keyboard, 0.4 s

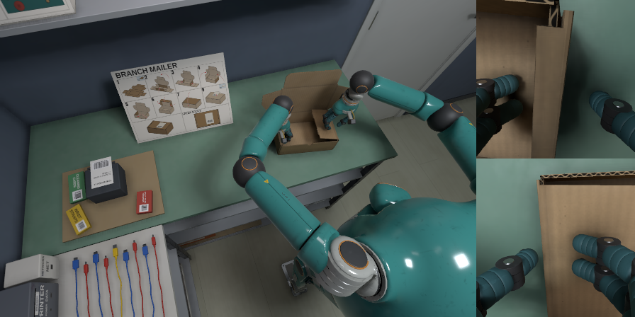R 398 854 598, -4 100 -1, -99 -4 -13, 28, tips 0 -24 145, 12 22 146, -12 21 146. L 174 941 575, 4 100 2, -99 4 -16, 57, tips 0 37 145, 12 -38 147, -12 -36 147. Base. Camera 959, 1 89 46, 100 -1 0

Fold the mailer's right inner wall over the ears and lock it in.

R> f23 s5 k1 e2 j5 z3 L> x16 index 0 1 0
